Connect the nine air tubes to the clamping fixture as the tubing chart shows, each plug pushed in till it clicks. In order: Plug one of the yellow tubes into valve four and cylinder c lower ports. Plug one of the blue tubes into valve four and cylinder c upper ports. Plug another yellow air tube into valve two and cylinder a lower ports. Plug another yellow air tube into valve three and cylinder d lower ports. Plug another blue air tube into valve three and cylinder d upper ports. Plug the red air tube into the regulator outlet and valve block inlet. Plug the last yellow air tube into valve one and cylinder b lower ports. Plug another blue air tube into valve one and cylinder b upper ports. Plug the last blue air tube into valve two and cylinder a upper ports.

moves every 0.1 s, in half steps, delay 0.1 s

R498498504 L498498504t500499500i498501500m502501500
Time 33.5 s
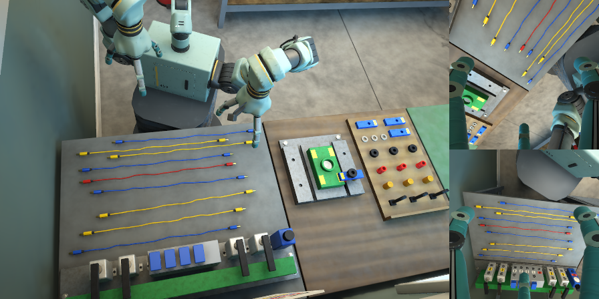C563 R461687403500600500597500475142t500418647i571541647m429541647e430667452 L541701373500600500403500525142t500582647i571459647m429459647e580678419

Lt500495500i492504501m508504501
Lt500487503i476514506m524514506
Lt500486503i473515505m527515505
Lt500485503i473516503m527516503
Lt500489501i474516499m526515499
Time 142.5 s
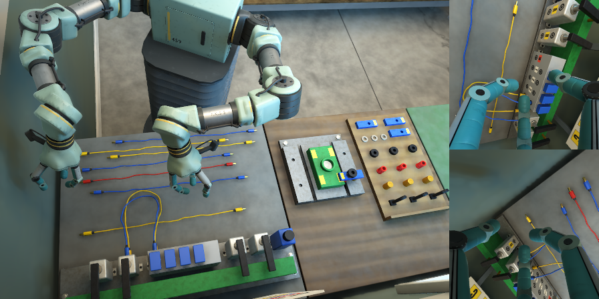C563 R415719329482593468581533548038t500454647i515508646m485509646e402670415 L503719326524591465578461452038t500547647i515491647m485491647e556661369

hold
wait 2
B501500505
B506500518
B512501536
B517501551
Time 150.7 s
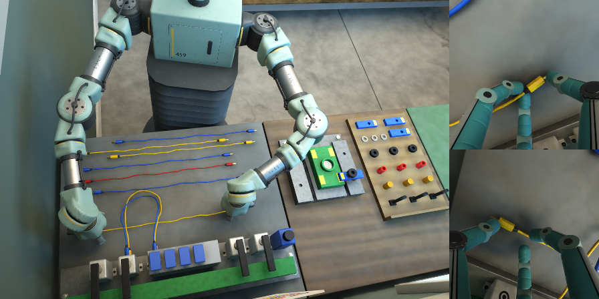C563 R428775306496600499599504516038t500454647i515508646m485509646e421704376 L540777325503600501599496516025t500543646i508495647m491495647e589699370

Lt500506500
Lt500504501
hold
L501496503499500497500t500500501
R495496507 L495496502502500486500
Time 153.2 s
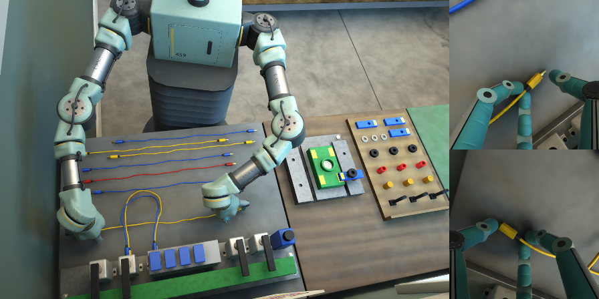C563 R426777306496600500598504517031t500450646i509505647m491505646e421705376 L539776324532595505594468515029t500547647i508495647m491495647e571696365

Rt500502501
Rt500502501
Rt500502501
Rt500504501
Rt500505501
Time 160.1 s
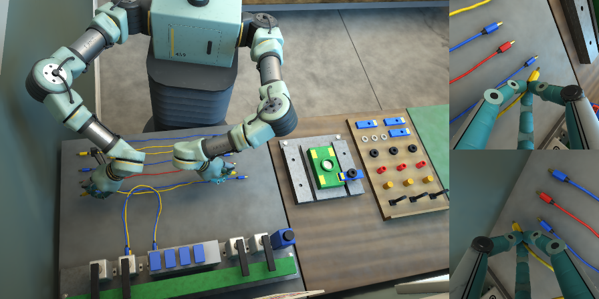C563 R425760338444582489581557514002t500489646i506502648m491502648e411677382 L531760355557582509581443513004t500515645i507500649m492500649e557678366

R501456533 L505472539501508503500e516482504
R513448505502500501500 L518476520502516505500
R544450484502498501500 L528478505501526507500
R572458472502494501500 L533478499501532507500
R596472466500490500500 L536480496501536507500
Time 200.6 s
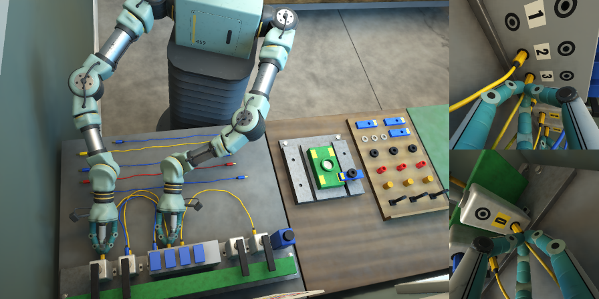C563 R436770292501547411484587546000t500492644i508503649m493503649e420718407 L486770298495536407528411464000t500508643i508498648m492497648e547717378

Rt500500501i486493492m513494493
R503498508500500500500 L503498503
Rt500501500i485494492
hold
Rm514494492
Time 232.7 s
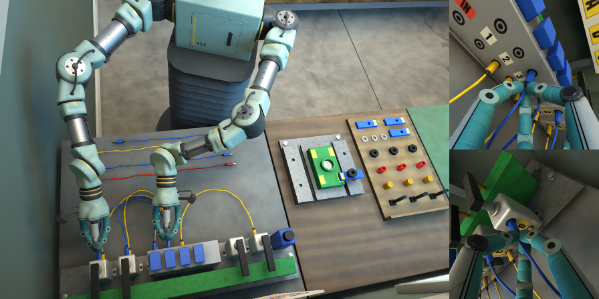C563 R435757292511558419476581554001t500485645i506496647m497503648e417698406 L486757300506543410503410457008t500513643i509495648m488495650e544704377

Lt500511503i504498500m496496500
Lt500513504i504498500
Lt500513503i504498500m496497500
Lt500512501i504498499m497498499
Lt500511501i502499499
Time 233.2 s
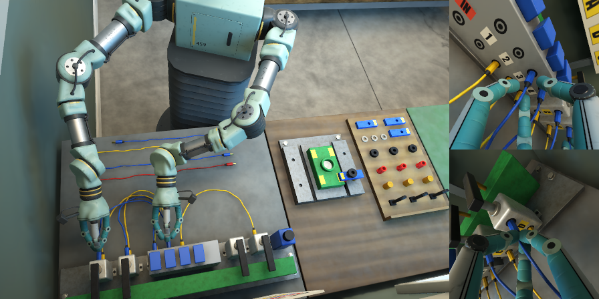C563 R435757292511558419476580554001t500485645i506496647m497503648e417698406 L486757300506543410503410457027t500530646i514492648m484491650e544704377

Lt500511501m500499499
Lt500511500m502500498
Lm502501498
Lt500505499
Rt500494499i501508501m495502501
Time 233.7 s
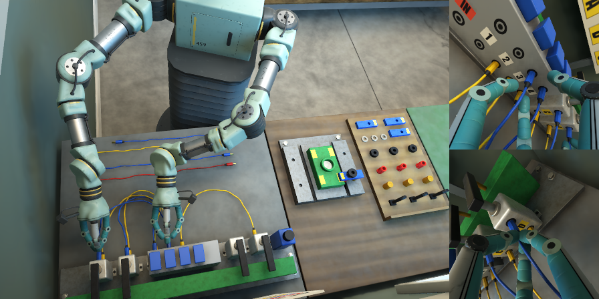C563 R435757292511558419476580554001t500485645i506496647m497503648e417698406 L486757300506543410503410457038t500545647i515491647m485491647e544704377

Rt500495499 Lt500501500
Rt500495499
Rt500491500i502505500m495502500
Rt500489502i504504500m496502500
Rt500487502m496502500
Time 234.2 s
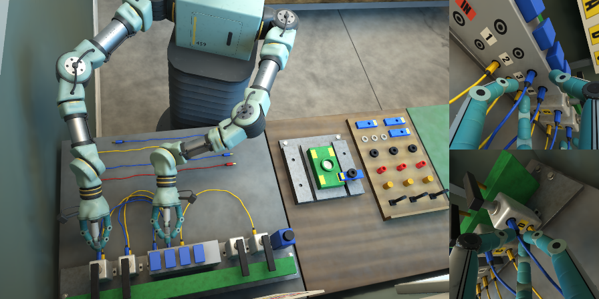C563 R435757293511558419476580554012t500476644i507504648m491506649e417698406 L486756300506543410503410457038t500547647i515491647m485492647e544704377

Rt500487502i504503500m496502500
Rt500488501i504502500m496502500
Rt500488501i504502500m496502500
Rt500491500i504502500m496502500
Ri504502500m496502500
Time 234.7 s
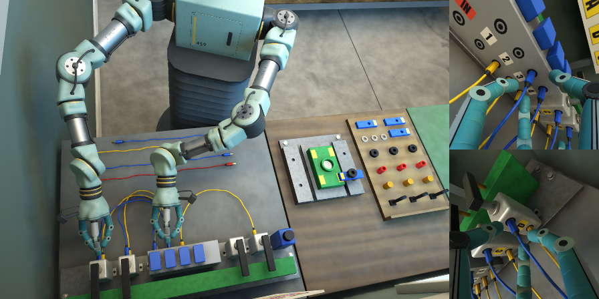C563 R435757293511558419476580555034t500457647i513507648m485508649e417698406 L486757300506543410503410457038t500547647i515491647m485492647e544704377

Ri502501499m498501499
hold
Ri500500499m501499498
Rm502499498
hold
R505496509
hold
R505496509
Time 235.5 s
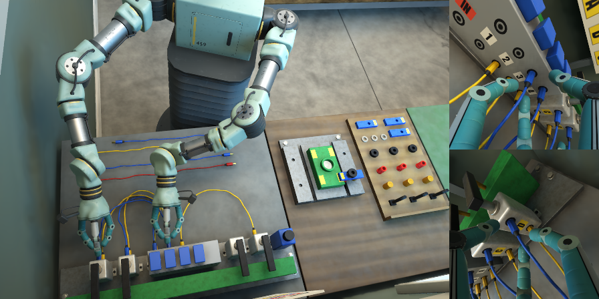C563 R435757293511558419476580555038t500453647i515509647m485509647e417698406 L486757300506543410503410457038t500547647i515491647m485492647e544704377

hold
hold
hold
R502476522505504498500 L503476519506496502500
R500456537513510495500 L505454535516492504500
R496436552521518491500 L511436552525484508500
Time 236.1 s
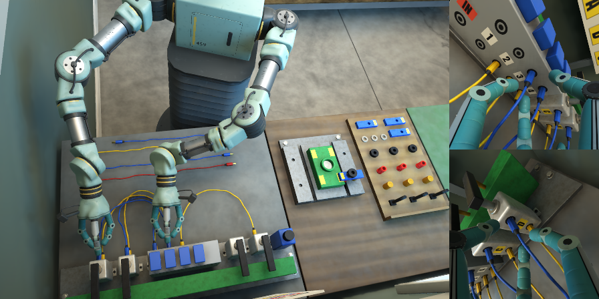C563 R435756294510559420477580556038t500453647i515509647m485509647e416697407 L486755301506544411504410456038t500547647i515491647m485492647e544704377

R497434559527524487500 L520432560530478512500
R495442559530530486500 L530442562532472518500
R495454554530532486500 L536454558531468519500
R493468549530534486500 L542468556531466519500
R491476548530536486500 L545476553531466519500
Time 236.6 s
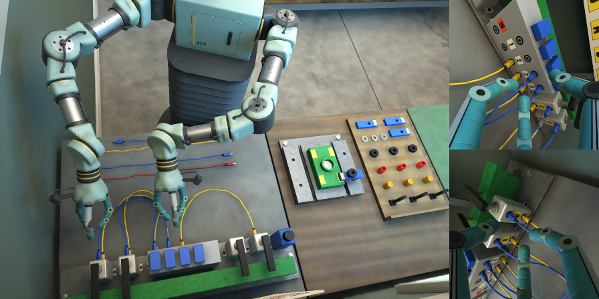C563 R433744305502572431496569572038t500453647i515509647m485509647e411684411 L491744313515563424522423441038t500547647i515491647m485492647e549693375

R492484546528536486500 L547482554528466520500
R493488547525538487500e515470495 L549488555528464520500
R491494548525538487500e516474494 L550494558526464520500
R491496548525538487500e518472494 L552498558526462520500
R490502550525538487500e516480494 L552502558524462521500
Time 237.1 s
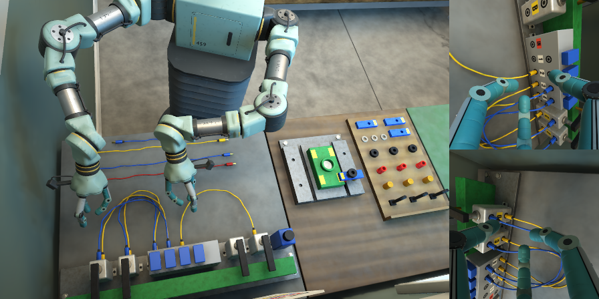C563 R430743315494584447524553581038t500453647i515509647m485509647e412675412 L500743324521579443548441435038t500547647i515491647m485492647e556686373

R490504550525540487500e513486495 L553502559524462521500
R489508552522540488500e504502495 L553508561524462521500
R489508552522540488500e499510497 L553508561522462520500
R488512554522540488500 L554512562522460520500
R488516554522540488500 L554514564522460520500
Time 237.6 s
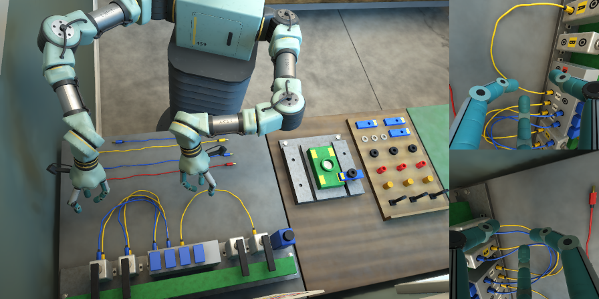C563 R428745326490593464551536578038t500453647i515509647m485509647e413672413 L511745337521590463572460444038t500547647i515491647m485492647e566681372

R488516556520540489500 L554518564520460519500
R488518556520542489500e493516501 L553520565520460519500
R488522556518542488500 L550522566518458518500
R487526557518542488500 L550524566518458518500
R488526556517542490500 L548526566518458518500
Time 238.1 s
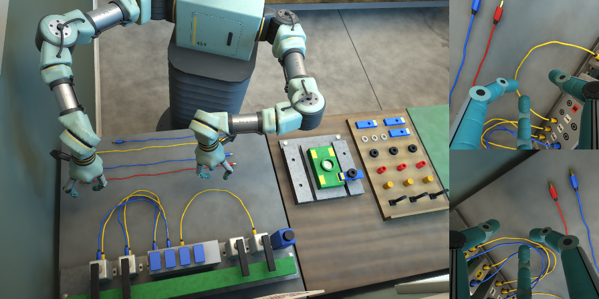C563 R425750337491598481575520563038t500453647i515509647m485509647e411673414 L521749351516597481591478464038t500547647i515491647m485492647e579680372

R488528556517544490500e488522504 L547530565516458518500
R489530552515544491500e485526505 L544532562515456517500
R488534549513544490500 L541536558514456514500
R490538544512544492500 L535538551512454514500
R491540537509544493500e488536502 L529540545511454511500
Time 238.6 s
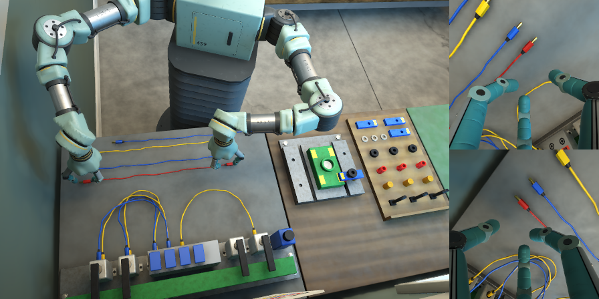C563 R422756348494600494592508538038t500453647i515509647m485509647e407676417 L530756364507600495599492492038t500547647i515491647m485492647e593682373

R496536526506538496500 L522536531506460507500
R498528516503530497500 L512528518505470504500
R499516508 L505516509
L502508505
R500500504500504500500 L503502503500498500500
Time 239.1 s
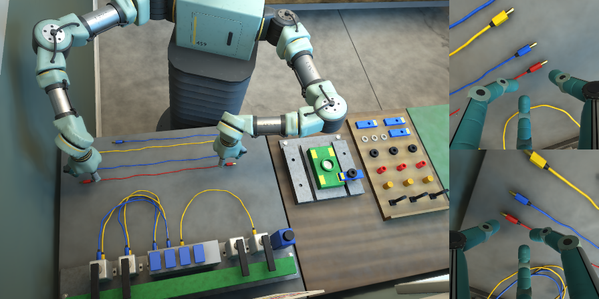C563 R421763352496600499599504517038t500453647i515509647m485509647e405681418 L533763369503600501599497515038t500547647i515491647m485492647e599686374

hold
hold
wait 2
R502496501
R501496498 L500498500
R501496498
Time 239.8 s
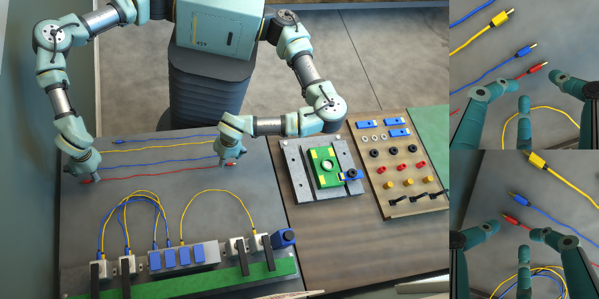C563 R421763352496600499599504515038t500453647i515509647m485509647e405681418 L533763369503600501599496515038t500547647i515491647m485492647e599687374

L499498502
hold
hold
R501518498500498500500 L502520501
R502540496 L504544500
R504554495 L504560500
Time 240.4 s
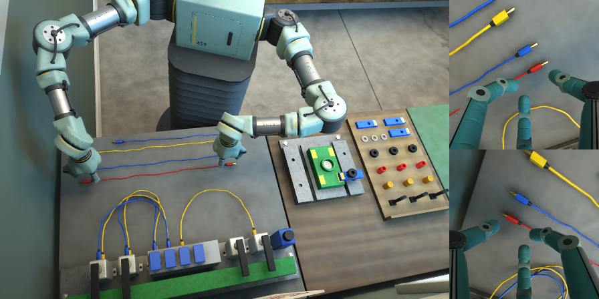C563 R420764352496600499599504516038t500453647i515509647m485509647e405682417 L532764369503600501599497515038t500547647i515491647m485492647e599687374

R504554495 L504558500
R503538497 L502544501497502501500
R502524501 L501532503
R503512503 L501520503
L501512503500500500500
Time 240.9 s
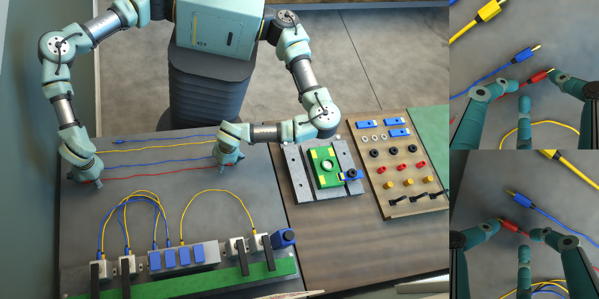C563 R421774350496600500599504516038t500453647i515509647m485509647e406688415 L533775368503600500599497515038t500547647i515491647m485492647e598695374

hold
R501498503 L501502503
Lt500499500
Lt500498500
Lt500497500
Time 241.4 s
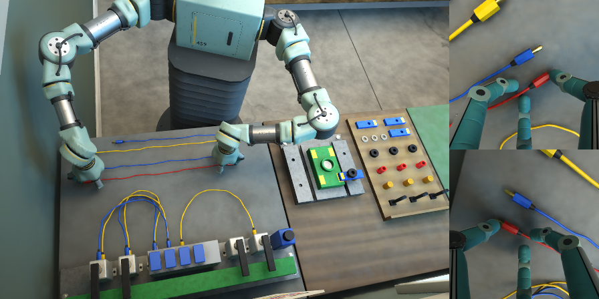C563 R421775350496600499599504516038t500453647i515509647m485509647e406689415 L533777368504600500599496515039t500548647i515491647m485492647e598696374

Lt500496501
hold
Lt500498500i493504499m507504500
Lt500500499
Lt500503499
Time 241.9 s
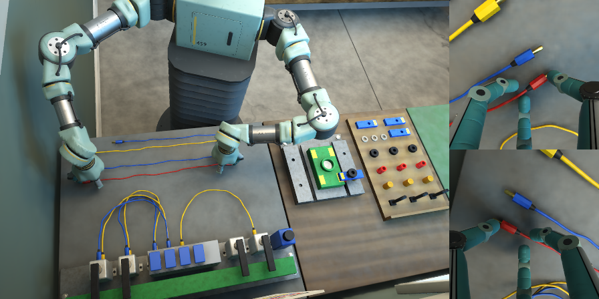C563 R421775351496600499599504516038t500453647i515509647m485509647e406689415 L533777369504600500599496515036t500545647i514491647m486492647e598697374

Lt500505499
Lt500506499i499501500
Lt500502500
Lt500499501
Lt500497501
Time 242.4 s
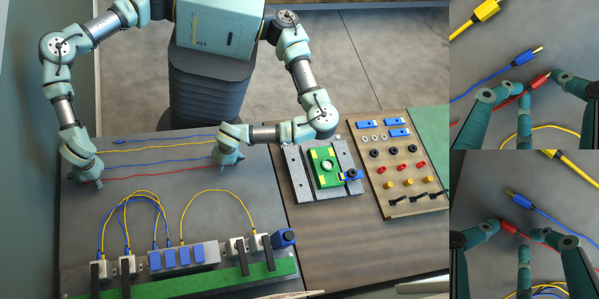C563 R421775351496600499599504516038t500453647i515509647m485509647e406689415 L533777369504600500599496515030t500550646i509495646m491495647e598697374

hold
hold
R501498503 L502498501501500498500
R501502503 L497496501502500486500t500499500
R499508502 L496496500504500469500
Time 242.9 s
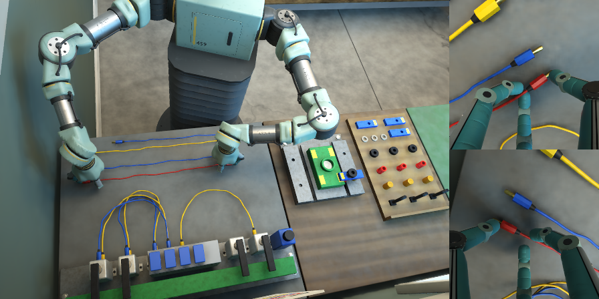C563 R421775351496600499599504516038t500453647i515509647m485509647e406689415 L533777369504600500599496515028t500547647i509495647m491495647e598697374

R499510502 L493496501505500457500
R497508501 L491494501506500455500
L493494501506500466500
hold
L504498502500500494500
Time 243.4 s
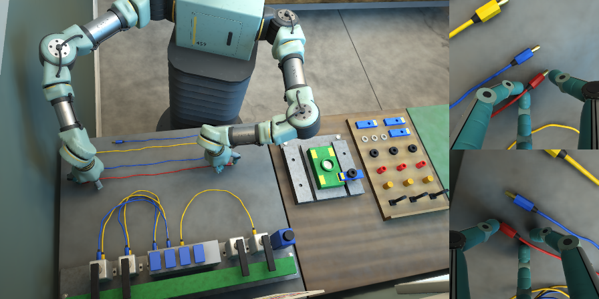C563 R420777350496600499599504516039t500453647i515509647m485509647e406690415 L532776368529596504595471514028t500547647i509495647m491495647e580691371

hold
Rt500501501 L504498502
hold
Rt500502501
Rt500501500i493496500m506496500
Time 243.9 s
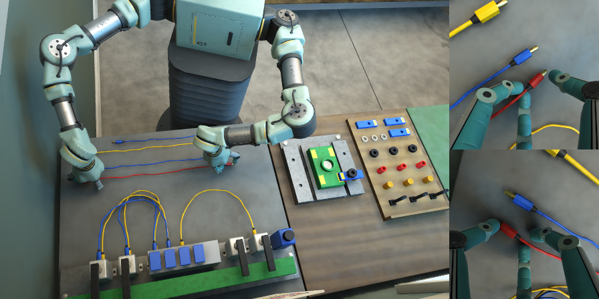C563 R420777350496600499599504516038t500453647i515509647m485509647e407690414 L532776368531595505594468514028t500547647i509495647m491495647e578690371

Rt500501499
Rt500499499
Rt500498498
hold
Rt500498499
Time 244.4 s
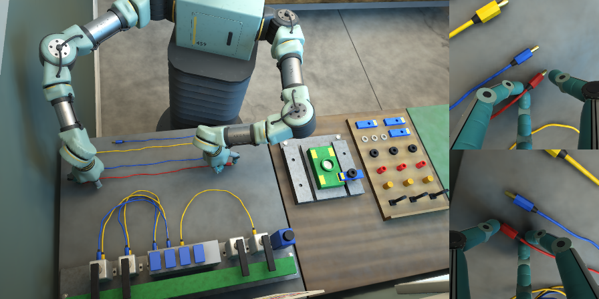C563 R420777350496600499599504516029t500453646i509505647m491505647e406690415 L532776368531595504594468514028t500547647i509495647m491495647e578690371

R503496503500502500500t500500501
hold
hold
Rt500502501
Rt500503501
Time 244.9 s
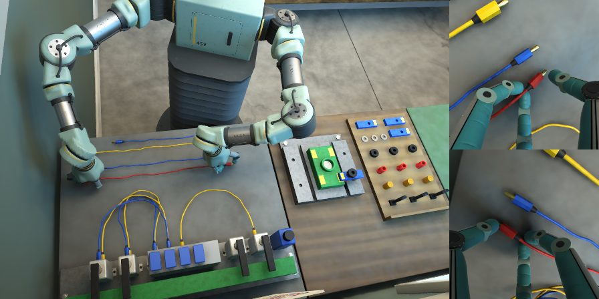C563 R420777351496600500599504516029t500452646i508505647m491505647e406690415 L532776368531595504594468514028t500547647i509495647m491495647e578690371

Rt500503501
Rt500503500
hold
R502498501t500500499
Rt500498499
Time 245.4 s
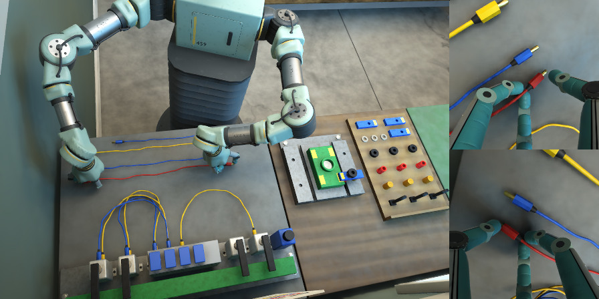C563 R420777351496600500599504516027t500455647i508505647m491505647e406690415 L532776368531595504594468514028t500547647i509495647m491495647e578690371

R504498502498500506500t500496498
R506496502496500520500t500495499
R509494504494500534500t500498500e524490480
R511494505494500545500t500500501e530496476
R509494504493500543500t500502501e527506477
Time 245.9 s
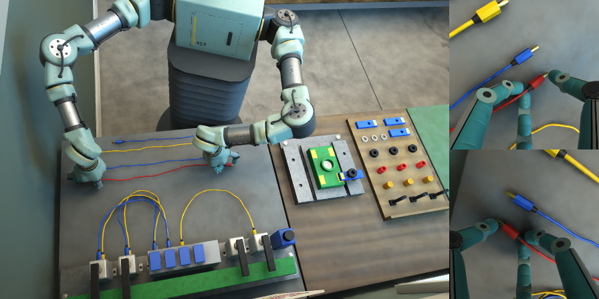C563 R420777350488599498598512515030t500451645i508505647m491505647e408689413 L532776368531595504594468514028t500547647i509495647m491495647e578690371

R506494500494500530500
hold
hold
hold
hold
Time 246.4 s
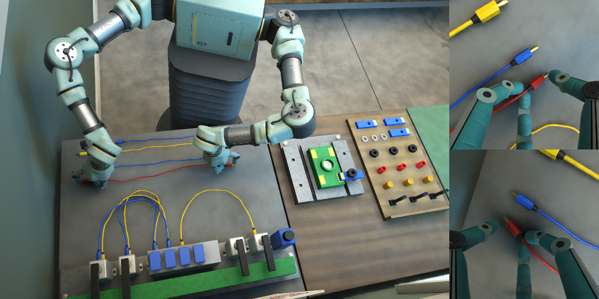C563 R421776350468595495594532515029t500453646i508505647m491505647e411689411 L532776368531595504594468514028t500547647i509495647m491495647e578690371

R507496505498500516500t500502500i497499500m502499500 L499498502502500484500t500498500i498501500m503501500
R511496505495500533500t500505500i495497500m505498500e532512474 L496498500505500467500t500495500i496502500m505503500
R516496504494500545500e547512465 L489496500506500455500
R514496504493500547500t500505500i494497499m506497499e554524460 L489494500507500453500t500495500i495503500m506503499
R514492504493500547500t500505500i493497498m507497499e551522465 L489492500506500455500t500495500i493503499m507503499
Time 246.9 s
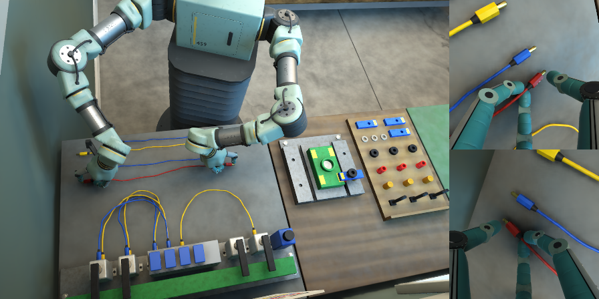C563 R421776351456589493588545514024t500457646i507503648m492504648e415689408 L532776368544589507588455513024t500543647i508496648m493497648e567690371

R514490504493500543500t500505500i493497498m508497498e548530468 L491492501506500459500t500495500i492503499
R512490503494500530500t500505500i495499498m504500498e529526482 L495492502503500471500t500494500i495501498m505501498
R507490503t500505500e515522491 L497490503t500495500e464516509
Rt500505500 L501492503t500494500
Rt500505500 Lt500494499
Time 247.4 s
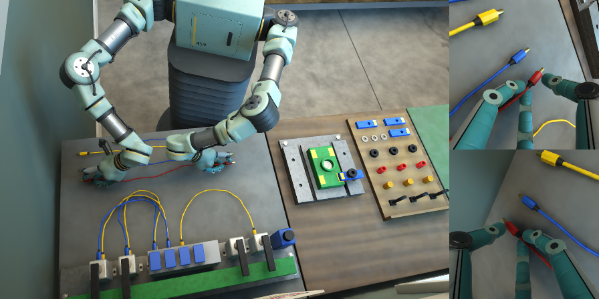C563 R423775351434575490574566512019t500464647i507502649m492502649e422693403 L530775368566575510574434511018t500535647i508498649m493498649e549690375

Rt500505500m505500498 Lt500494500
Rt500505500i496499498 Lt500495500
Rt500505500 Lt500495500
Rt500505500 Lt500495500
Rt500505500 Lt500495500
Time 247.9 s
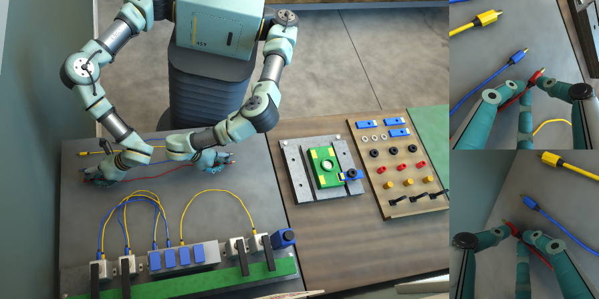C563 R423774351434574490573567511014t500471647i507502649m491502648e422693403 L531774368566574510574433511012t500527647i508498649m493498649e549691375

Rt500505500 Lt500495500
Rt500505500 Lt500495500
Rt500505500 L502496501t500495500
R504490502t500505500 L502490501t500499500m506501498
R504482502t500505500 L499482502t500496498i489504494m512504494e504498500
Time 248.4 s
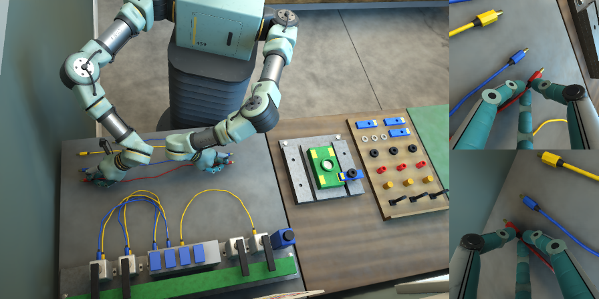C563 R423774351434574490573567511009t500479647i507502649m492503648e422693403 L531774368566574510574433511007t500520647i508498649m493498649e549691375

R506468502500500494500t500502499i492497496m508498496 L499470502500500506500t500494497i485506492m516507491e517488496
R506456502503500488500t500505498i487494493m513495494 L499458502497500512500t500493497i484507491m516507491e526476494
R507446503503500482500t500505497i485493492m514494493 L499450502497500518500t500497499i486505493m514505493e538466492
R509446504504498480500t500506497i484493491m515494492 L497446503496500520500i487503494
R507458503t500502499i487496493m512497494 L499460502498500514500
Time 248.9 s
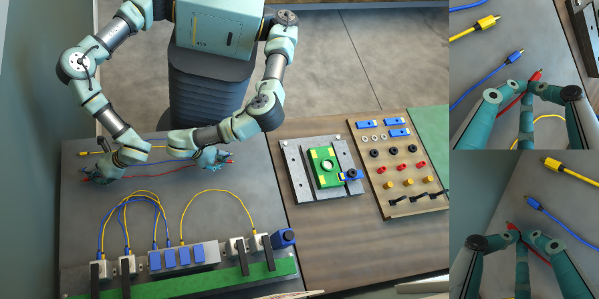C563 R423769351438578490577563512004t500485645i507500648m492500648e420689404 L530769368562578509577437512003t500515645i508500648m494501648e553687374

R506476502501500492500 L500476500499500508500
R502490501
hold
hold
hold
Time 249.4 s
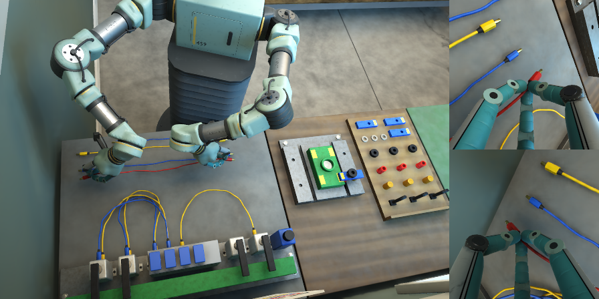C563 R424764351443582491581557513003t500486645i506500648m492500648e417686406 L529764368557582508581443512003t500515645i508500648m494501649e557682373

L503498503
hold
R503494503500498500500 L503496503500502500500
R506480502501490498500 L504490502501510503500
R511464500502480496500 L506482500500518504500
